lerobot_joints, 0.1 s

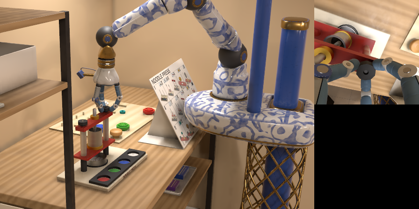R joints -66 41 -31 87 22 58 135, 429 378 198, 2 1 -100, -25 -97 -1, 25, tips 0 -21 146, 17 10 146, -19 9 146. Torso joints 593. Base. Camera -263 1782 725, 32 -90 -31, -94 -34 3
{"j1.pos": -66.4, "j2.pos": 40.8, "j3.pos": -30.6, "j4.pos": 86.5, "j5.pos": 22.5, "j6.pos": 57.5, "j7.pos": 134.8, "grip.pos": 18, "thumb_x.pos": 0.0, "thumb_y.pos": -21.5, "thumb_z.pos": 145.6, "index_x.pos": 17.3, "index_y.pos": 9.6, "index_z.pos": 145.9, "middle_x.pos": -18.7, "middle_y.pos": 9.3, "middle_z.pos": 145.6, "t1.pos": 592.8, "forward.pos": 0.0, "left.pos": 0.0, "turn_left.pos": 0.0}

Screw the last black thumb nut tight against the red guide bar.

{"j1.pos": -70.2, "j2.pos": 42.7, "j3.pos": -36.6, "j4.pos": 86.2, "j5.pos": 26.7, "j6.pos": 59.2, "j7.pos": 158.2, "grip.pos": 8, "thumb_x.pos": 0.0, "thumb_y.pos": -22.5, "thumb_z.pos": 145.6, "index_x.pos": 18.3, "index_y.pos": 9.6, "index_z.pos": 145.9, "middle_x.pos": -17.7, "middle_y.pos": 9.3, "middle_z.pos": 145.6, "t1.pos": 592.8, "forward.pos": 0.0, "left.pos": 0.1, "turn_left.pos": 0.0}
